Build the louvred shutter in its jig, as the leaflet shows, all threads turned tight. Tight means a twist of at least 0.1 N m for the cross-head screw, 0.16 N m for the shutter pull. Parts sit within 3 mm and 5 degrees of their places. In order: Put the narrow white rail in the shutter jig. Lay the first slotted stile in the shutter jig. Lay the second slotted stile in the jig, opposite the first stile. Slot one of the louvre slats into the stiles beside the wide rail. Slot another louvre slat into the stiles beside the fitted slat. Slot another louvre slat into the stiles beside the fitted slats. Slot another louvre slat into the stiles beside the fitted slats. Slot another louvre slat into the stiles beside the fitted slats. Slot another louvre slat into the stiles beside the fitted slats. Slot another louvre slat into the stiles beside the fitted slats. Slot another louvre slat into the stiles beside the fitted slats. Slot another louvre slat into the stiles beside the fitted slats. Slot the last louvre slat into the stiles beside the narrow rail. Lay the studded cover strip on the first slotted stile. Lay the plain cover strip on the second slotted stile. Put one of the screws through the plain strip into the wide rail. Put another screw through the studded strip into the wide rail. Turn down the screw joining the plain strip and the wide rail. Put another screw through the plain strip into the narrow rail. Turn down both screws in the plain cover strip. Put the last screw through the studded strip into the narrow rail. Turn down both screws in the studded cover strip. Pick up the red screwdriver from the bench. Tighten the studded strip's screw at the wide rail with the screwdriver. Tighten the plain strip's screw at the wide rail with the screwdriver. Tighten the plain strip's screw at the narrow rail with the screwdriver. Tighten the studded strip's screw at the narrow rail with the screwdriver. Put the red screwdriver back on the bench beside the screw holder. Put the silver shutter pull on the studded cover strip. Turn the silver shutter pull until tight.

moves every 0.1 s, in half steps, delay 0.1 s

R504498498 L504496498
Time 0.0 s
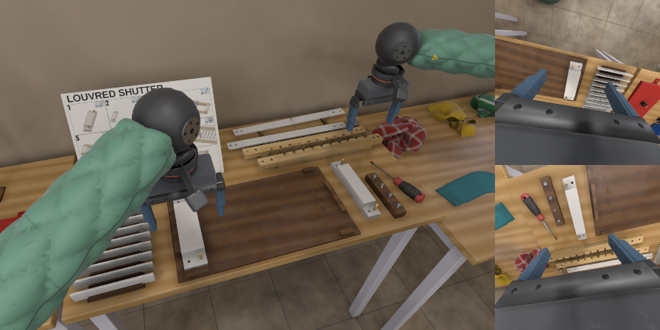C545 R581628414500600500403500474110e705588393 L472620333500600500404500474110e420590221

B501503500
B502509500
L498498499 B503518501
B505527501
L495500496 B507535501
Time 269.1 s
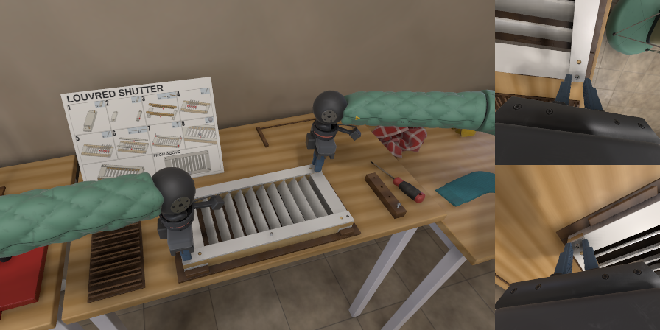C545 R554673421500600500504500400019e673601379 L464668344500600500517500402023e368578271

R503452497500492500500
R509444492499474502500
R518458487500452500500
R526478483500434500500
R527492481500422500500e517504491
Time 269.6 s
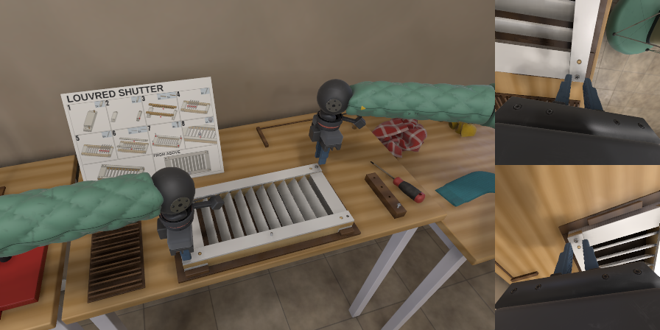C545 R556664419500600500523500403020e675598378 L464668344500600500517500402023e368577271

R531498480500414500500e518504489
R531498478500410500500e525510486
R531500478500408500500e525516486
R531500478500408500500e520510487
R532502476500406500500e521508485
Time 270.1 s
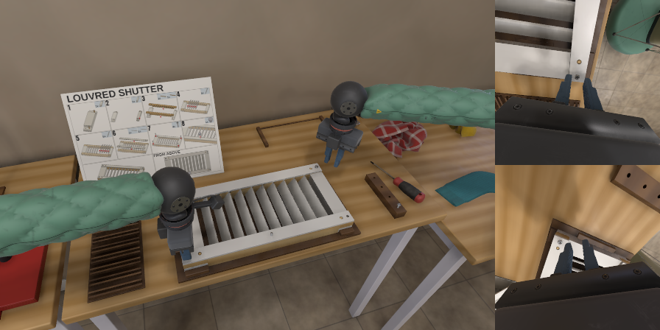C545 R564663414500600500585500447020e683600373 L464668344500600500517500402023e368577271

R531498478500406500500
R531500478500408500500
R531500478500410500500
R531500478500408500500e522506483
R531500478500408500500e524504482
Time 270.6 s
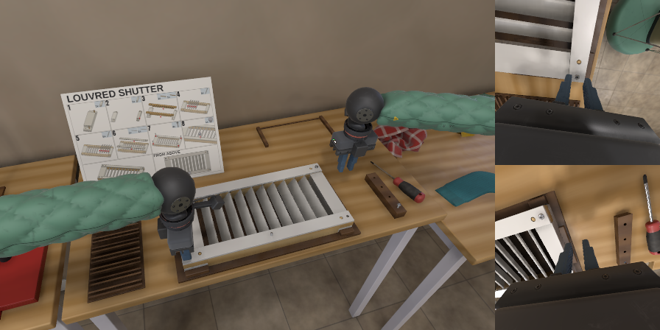C545 R572664409500600500595500531020e692602367 L464668344500600500517500402023e368578271

R530500477498408499500e517508486
R531500478498408499500e522512483
R531500478500406500500e525510480
R531498478500408500500e520504481
R531500478500408500500
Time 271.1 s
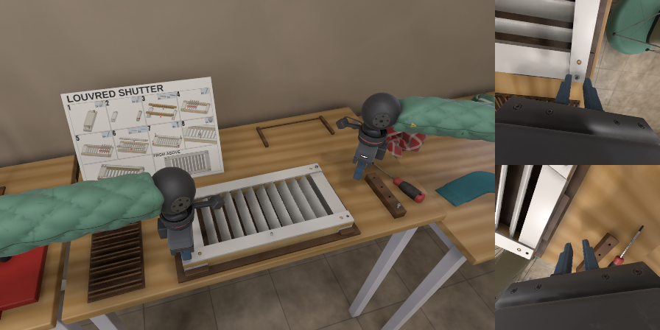C545 R581665403500600500539500592020e700603360 L464668344500600500517500402023e368577271

R530500477500406500500
R530500477500408500500
R531500478500406500500e521506479
R531500478500410500500e519500478
R531500478500408500500
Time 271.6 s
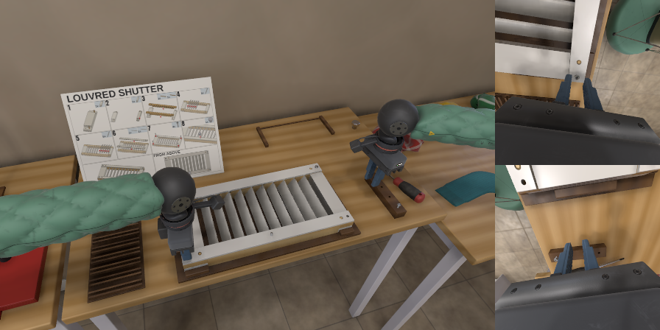C545 R589665398500600500456500590020e707606353 L464668344500600499517499402023e368578271

R530500477500406500500
R530498477500408500500
R530500475500406500500e517506478
R530500477501410498500e517498478
R529498479501414498500
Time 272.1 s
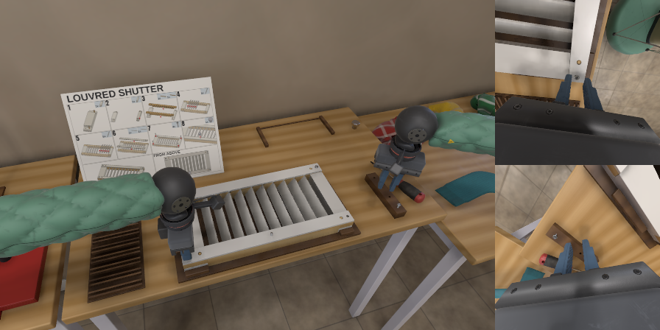C545 R598666392500600500403499525020e715608344 L464668344500600499517499402023e368577271

R527500481498418499500
R522498481498426499500
R522502483500434500500
R519504485500442500500
R514510487500454500500
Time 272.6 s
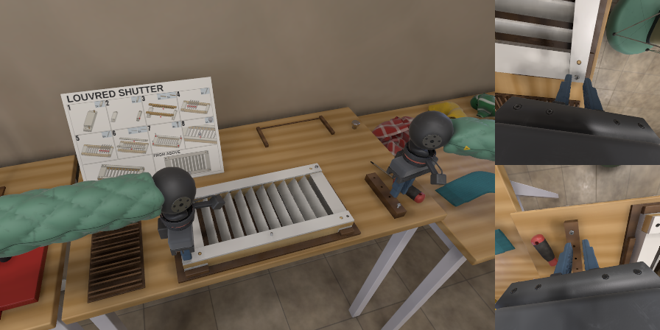C545 R605667388500600500410500456020e720609336 L464668344500600499517500402023e368578271

R509516490500464500500
R506520493500476500503
R504522495500486500500
R501516496 L499504498500500500497
L499514498
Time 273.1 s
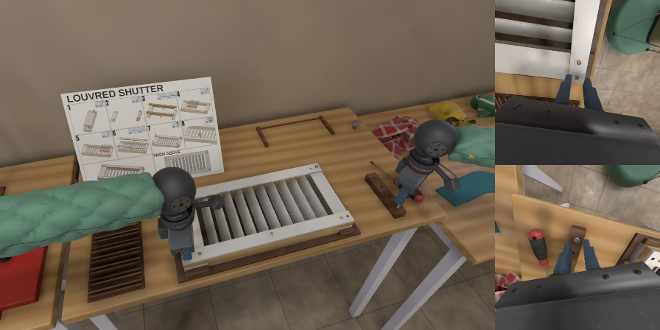C545 R607672386499600500427499431023e722611333 L464668344500600499517500402023e368578271

R499498498 L499520498
L499520498502498499500
L499512498
L499504498500500500500
hold
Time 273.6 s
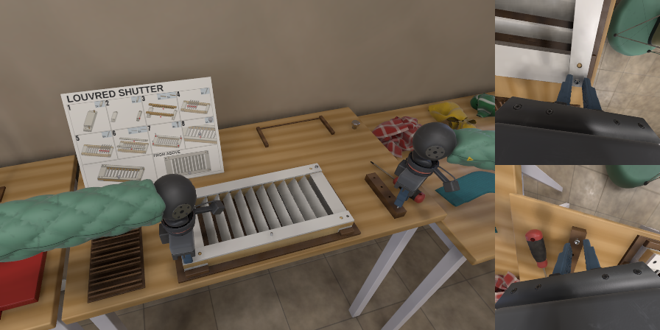C545 R607673386499600500428499431023e722611333 L464672344500600500518500402020e367580272

L499498498
hold
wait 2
R497496497 L497498497
hold
hold
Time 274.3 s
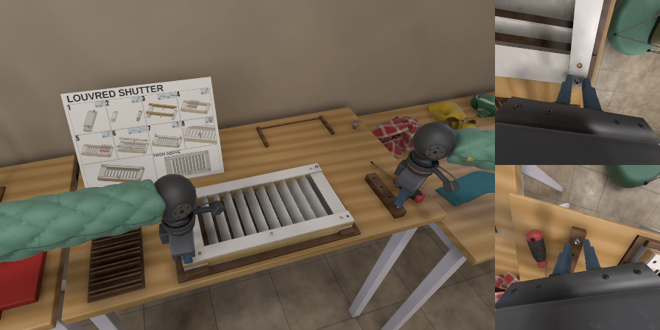C545 R607673386499600500428499431023e722611333 L464673344500600500518500402020e367580272

hold
R499510498501500498497e492494512
R499520498
R498520499
R501516498
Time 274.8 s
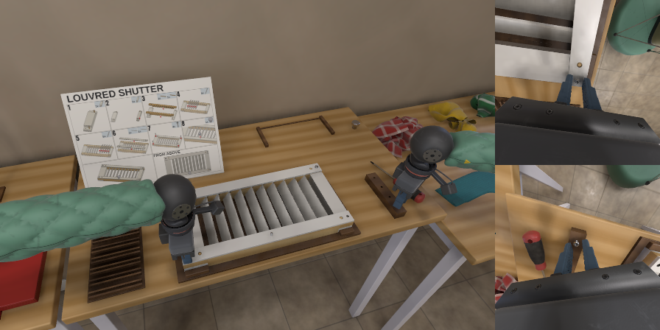C545 R607676386500600500428500431020e722611334 L464673344500600500518500402020e367580272

hold
R499500498
hold
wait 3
R499496498500500500480 L499498498500500500480
hold
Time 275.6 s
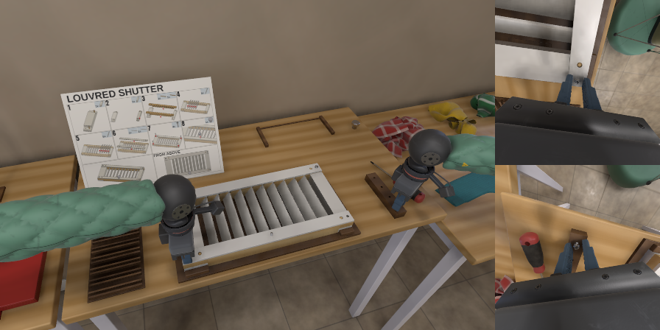C545 R607678386500600500428500431020e722611334 L464673344500600500518500402020e367580272

hold
hold
hold
hold
hold
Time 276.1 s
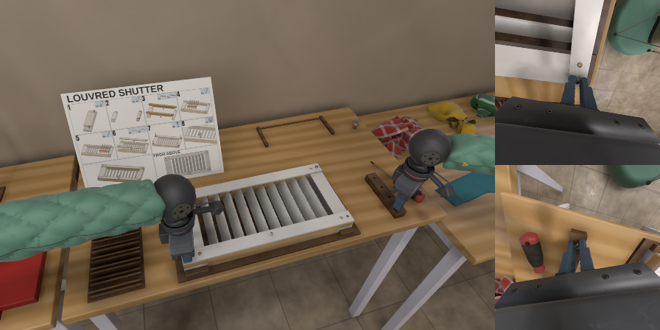C545 R607678386500600500428500431010e722611334 L464673344500600500518500402010e367580272

hold
R499486498 L499498498500524500500
R499468498 L499498498500566500500e500504506
R499446498 L499498498501598498500e504502507
R499426498 L499498498501608498500
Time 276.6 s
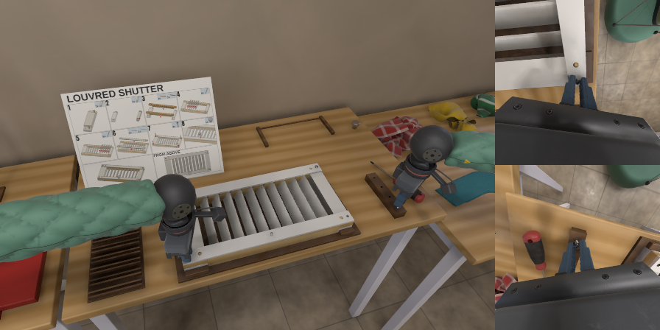C545 R607674386500600500428500431010e722611334 L464673344500600500487500401010e367580272

R483426493500494500500 L499498498502610501500e500508506
R455440485500486500500 L499498498502610501500
R428464477500478500500 L499498498500608500500e504504509
R410484472500472500500 L498498499498608499500
R405496470500470500500e432482582 L498498499500606500500e502504509
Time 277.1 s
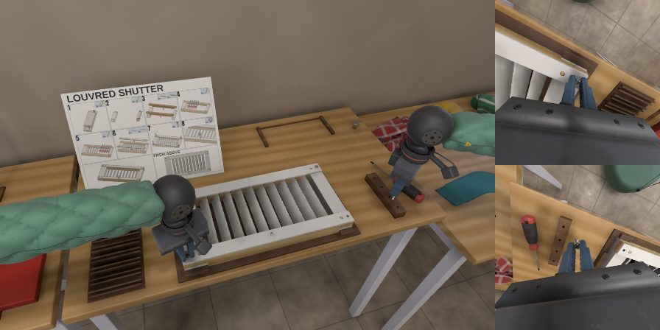C545 R596660383500600500437500423010e717606341 L464673344500600500409500459010e367582272

R405498470500470500500e428482583 L499498498500608500500
R411496470500472500500e429488577 L499498498502610501500
R422498473500474500500e432492568 L501498496500610500500
R438500478499480502500e443494552 L501498496500608500500
R449504481499484502500e452498542 L501498498500608500500
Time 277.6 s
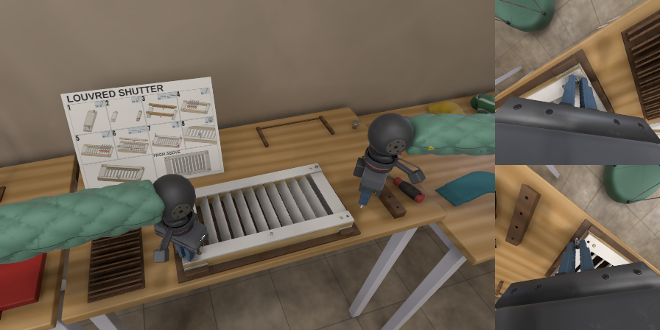C545 R573660376501600500458500409010e700602360 L464673344500600499416500555010e367582272

R465510485502488501500 L501498498500608500500
R483516493 L501498496500608500500e502508509
R495514496500498500500 L501498496500612500500
R501506498 L501498496500610500500e500506506
L501498498500608500500
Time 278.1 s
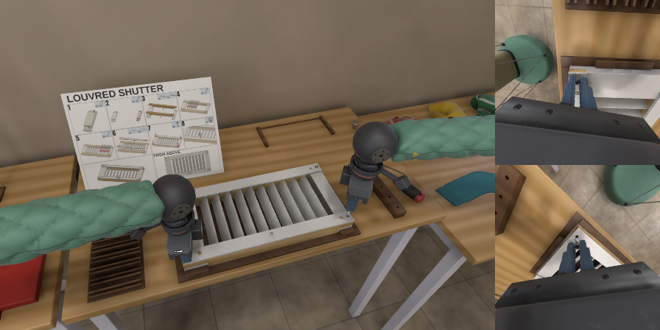C545 R567663374500600500465500406010e692602366 L464673344500600500502500600010e366584272

L501498498500608500500e504502509
L501498498500610500500
L501498498500610500500e502508509
L501498498500610500500
L501498498500608500500e500504506
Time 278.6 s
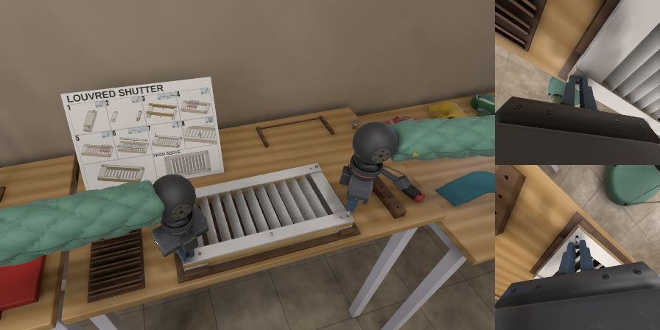C545 R567664374500600500465500406010e692603366 L464673344500600500585500553010e366585272

L499498498500610500500
L499498498500606500500e502504507
L501498498500608500500
L501498498500612500500e500502506
L501498498500586500500
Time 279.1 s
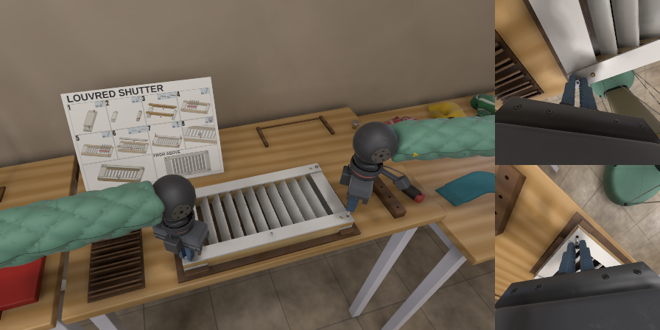C545 R567663374500600500465500406010e692603366 L464673344500600500590500456010e366586272

L501498498500542500500
L501498498500512500500
hold
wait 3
R502498499
L502498499
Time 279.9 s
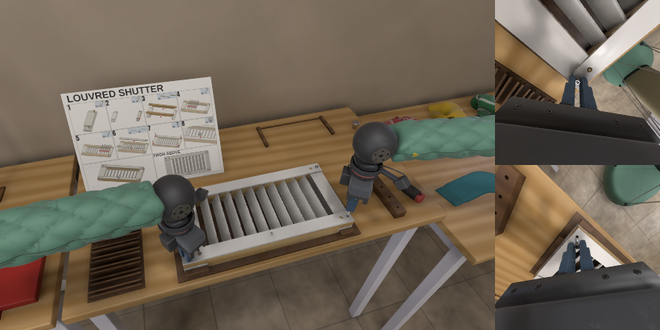C545 R567664374500600500465500406010e692603366 L464673344500600500574500432010e366587272

hold
hold
hold
R502506494
R500514492
R500516494
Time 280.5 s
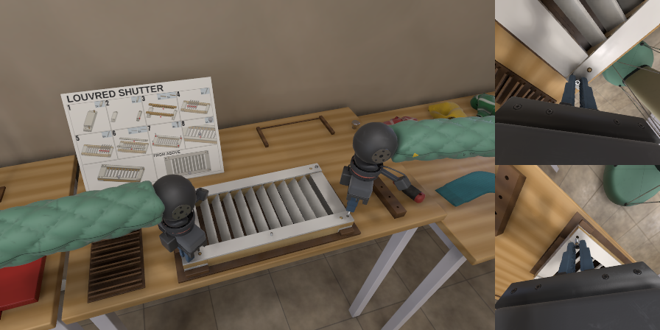C545 R567664374500600500465500406010e693603366 L464673344500600500574500432010e366586272

R501512498
hold
R501500498499500502500
hold
hold
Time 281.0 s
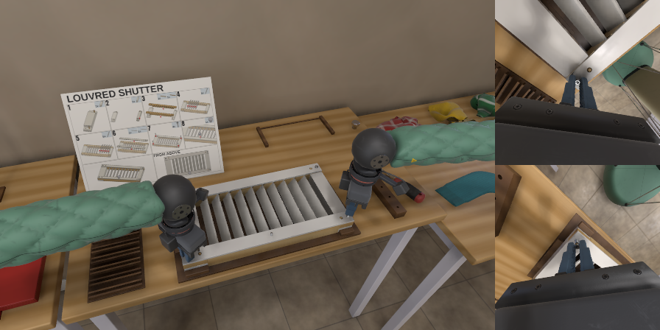C545 R567667373500600500465500406010e693605366 L464673344500600500574500432010e366586272

R501510498
R502522501
R502526501
R502518501
R502510501
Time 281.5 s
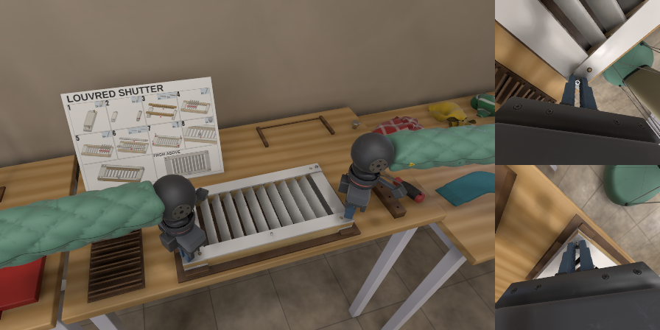C545 R567671374500600500465500406010e693607366 L464673344500600500574500432010e366586272

L501498498
hold
hold
R499496498500500500510 L501498498500500500510
hold
R501498498
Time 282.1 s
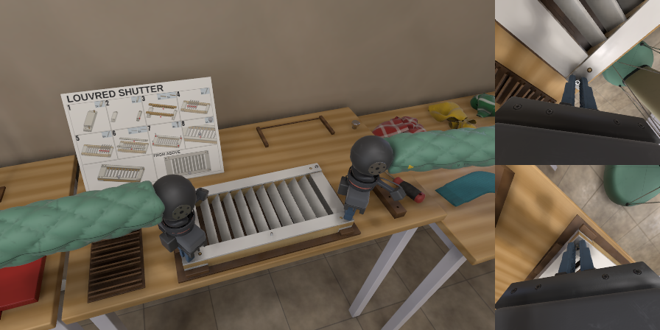C545 R567673374500600500465500406009e693608366 L464673344500600500574500432010e366587272

hold
R501488498e497490503 L501498498500476500500
R501470498 L501498498500432500500
R499460498 L501498498502400501500e500500506
R499462498 L501498498502392501500e502494507
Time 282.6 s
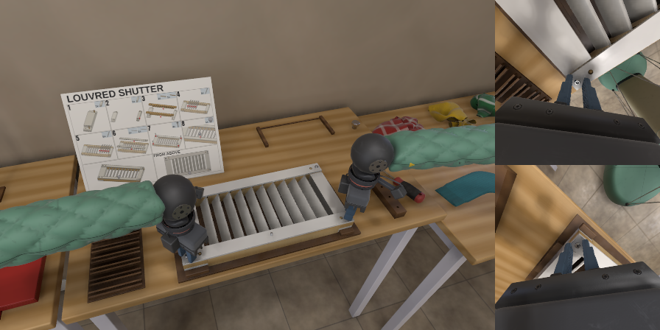C545 R567670374500600500465500406019e693605366 L464673345500600500587500451020e366587272

R501478496500500500503 L501496498500390500500
R502502499 L501498498500388500500e504498509
R500512500 L501498498500390500500
L501498498500390500500e502496507
L501496498500388500500
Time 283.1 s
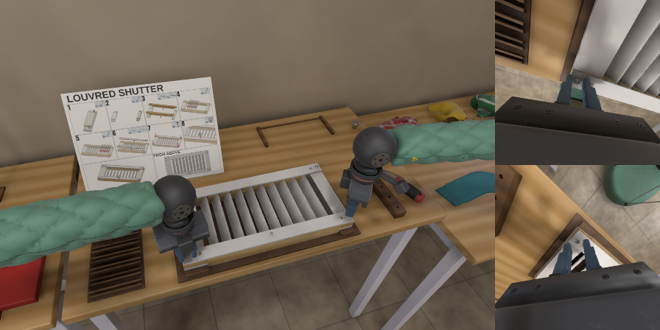C545 R567667374499600500465500406022e693604366 L464673344500600500588500547020e366586272

R501496496 L501496498500388500500e505494510
L501498498500390500500
L501496498500388500500e505496510
L501498498500388500500
L501498498500388500500e502498507
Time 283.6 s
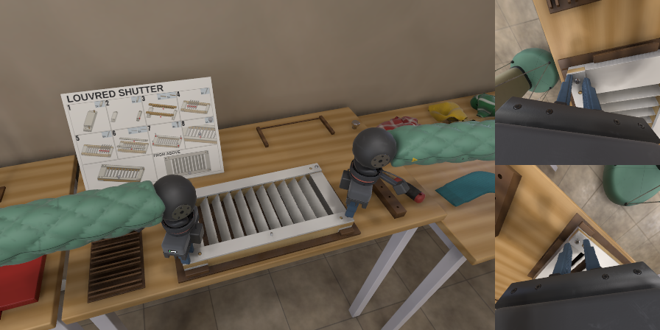C545 R567667374499600500465500406022e693604366 L464673344500600500506500600020e366584272

L499498498500390500500
L501496498500390500500e504492507
L501498498500392500500
L501498498500392500500e505496510
L501498498500390500500
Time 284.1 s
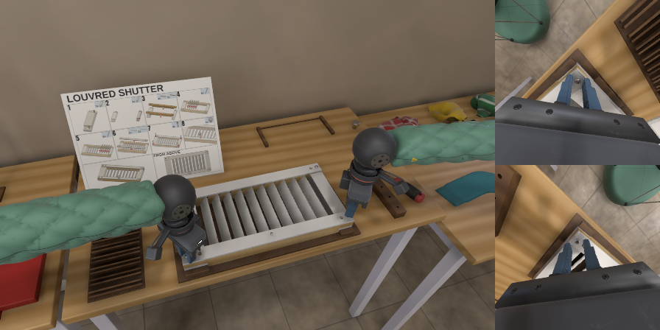C545 R567667374499600500465500406022e693604366 L464673344500600500417500556020e367583272

L501496498500388500500e502496507
L501498498500388500500
L501498498500388500500e502496507
L501498498500388500500
L501496498500390500500e504496507
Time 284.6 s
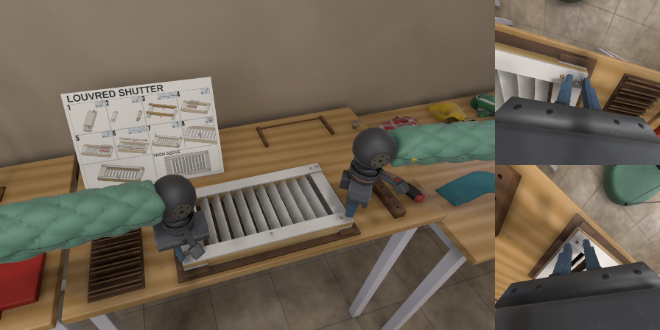C545 R567667374499600500465500406022e693604366 L464673344500600500409500459020e367582272

L501498496500390500500
L501498498500388500500e502494507
L501498498500390500500
L501496498500388500500e504494507
L501498498502414501500
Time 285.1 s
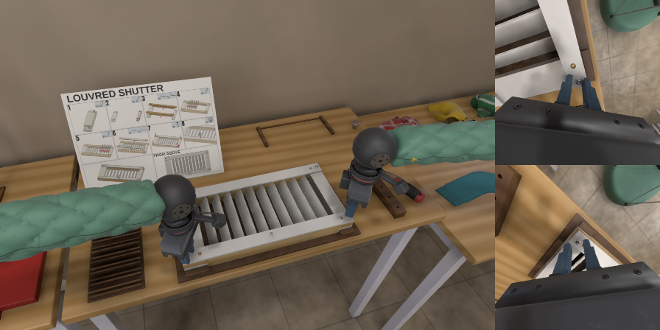C545 R567667374499600500465500406022e693604366 L464673345500600500487500401020e367580273

L501496498502458501500
L501498498500490500500
hold
hold
R501512498
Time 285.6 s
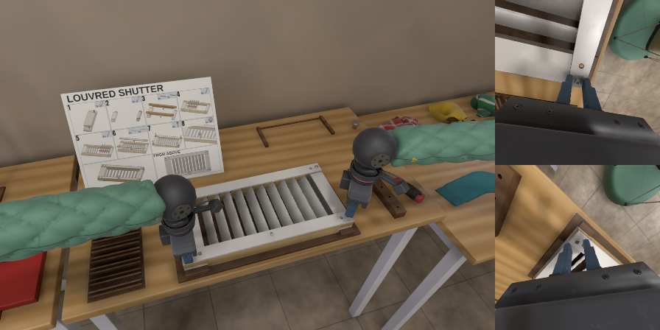C545 R567667374499600500465500406022e693604366 L464673345500600500526500403020e367580272

R501524498501500498497
R501526498
R501518498
R501508498
hold
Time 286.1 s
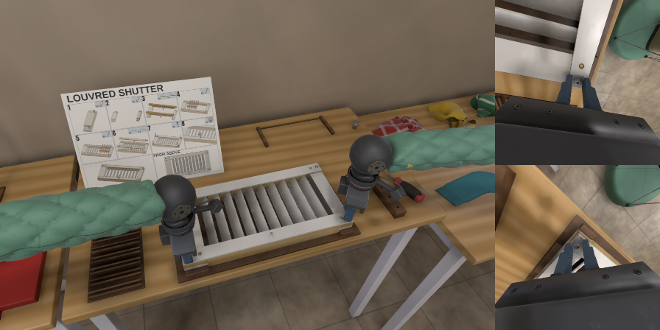C545 R567673374500600500465500406019e692607367 L464673345500600500526500403020e367580273

hold
hold
hold
R499498498500500500480 L501498498500500500480
hold
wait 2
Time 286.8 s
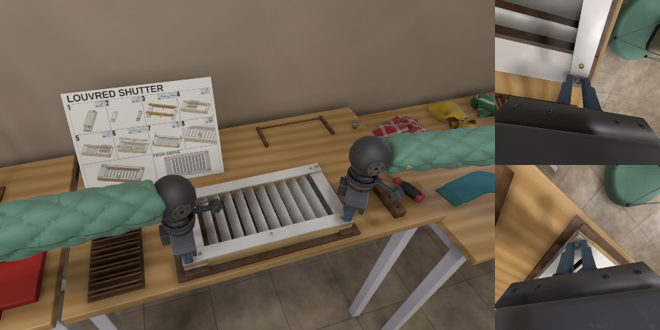C545 R567673374500600500465500406010e692607367 L464673345500600500526500403010e367580273

hold
hold
R501496498500524500500 L499496498500524500500
R501496498500568500500e495500503 L499496498500568500500e500504506
R501498498502598501500 L501496498500600500500
R501498498502606501500e494500505 L501498498500608500500e502506509
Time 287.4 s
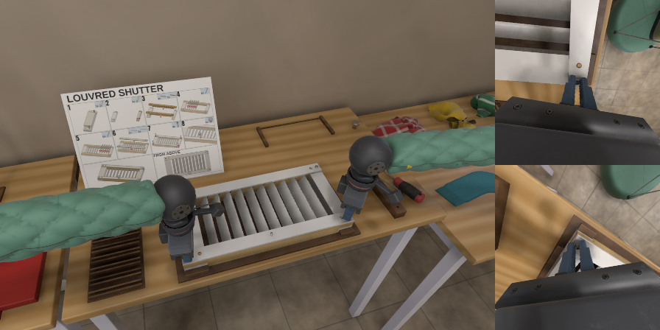C545 R567673374500600500445500417010e692607367 L464673344500600500503500400010e367580272

R501498498500608500500 L501498498500610500500
R501498498500610500500 L501498498500612500500e502506509
R501498498500608500500 L501498498500610500500
R501498498500610500500e494500507 L501498498500612500500e502504509
R501498496500608500500 L501498498500610500500
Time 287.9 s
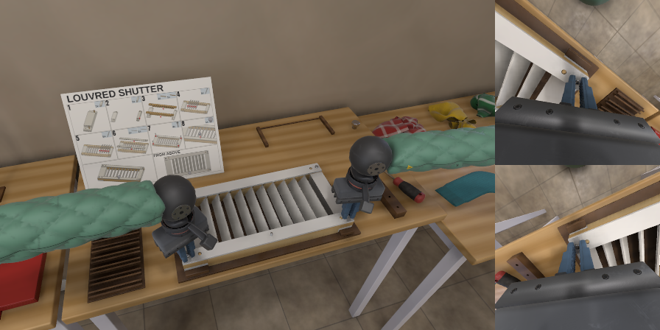C545 R567673374500600500400500501010e693607366 L464673344500600500417500445010e367582272

R501498498500610500500 L501498498500610500500e502504509
R501498498500610500500 L501498498500612500500
R501498498500606500500e492500506 L502498499500610500500e502506509
R501498498500608500500 L502498499500612500500
R501498498500610500500 L502498499500612500500e502504509
